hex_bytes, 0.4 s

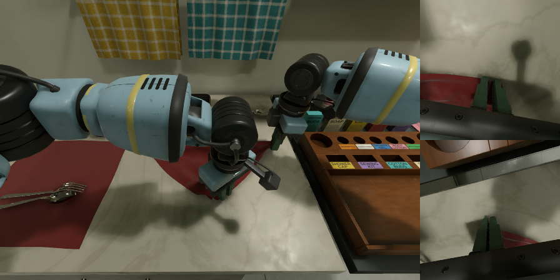R 184 373 354, -7 100 -1, -1 -1 -100, 2. L 35 392 216, 0 100 0, -78 0 -62, 10. Base. Head 0 45. Camera 1206, 0 71 71, 100 0 0

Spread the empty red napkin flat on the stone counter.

800800800800800800FFF80680480D7F77FB7FFF07800800800800800
